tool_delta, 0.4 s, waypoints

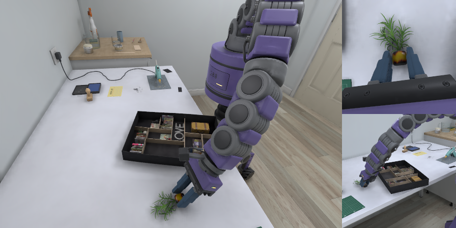R 43 469 259, -53 82 -19, -31 1 95, 31. Base. Camera 1233, 2 58 81, 100 -3 0

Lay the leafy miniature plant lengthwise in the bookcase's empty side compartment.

R508500486500500500493 B500500500
